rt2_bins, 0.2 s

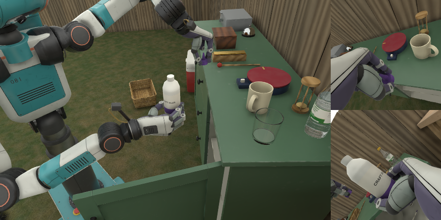R 455 297 915, -26 96 4, 96 26 3, 39, tips 15 17 122, 21 71 123, 4 70 123, -12 71 120, -28 67 108. L 405 498 980, 14 -1 -99, -16 -99 -1, 19, tips 15 -30 122, 24 -62 123, 5 -65 122, -8 -28 64, -17 -31 56. Camera 867 -84 1335, -61 50 -61, 68 73 -7

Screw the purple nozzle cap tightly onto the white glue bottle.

0 129 128 128 128 128 128 190 128 128 128 128 128 128 128 128 128 128 128 128 128 128 128 134 96 147 127 124 132 244 128 128 128 128 128 128 128 128 128 128 128 128 128 128 128
